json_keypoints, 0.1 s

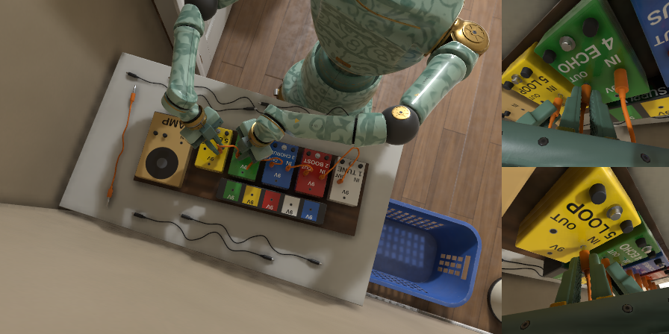R 666 -154 894, 12 58 -81, -99 17 -3, 12. L 642 -90 889, 40 -24 -88, 49 87 -2, 13. Base. Camera 810 63 1944, -14 -10 -98, -57 82 0
{"right": {"points": [651.3, -223.7, 991.2, 681.7, -157.0, 894.8, 650.0, -151.6, 894.0]}, "left": {"points": [593.3, -60.8, 995.3, 649.5, -75.9, 889.1, 633.7, -104.4, 889.7]}, "base": [0.0, 0.0, 0.000]}

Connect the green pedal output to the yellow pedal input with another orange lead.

{"right": {"points": [653.9, -221.5, 974.9, 677.1, -155.3, 877.1, 657.4, -152.0, 876.7]}, "left": {"points": [595.7, -61.8, 984.3, 647.6, -82.3, 877.6, 637.9, -99.8, 878.1]}, "base": [0.0, 0.1, 0.000]}
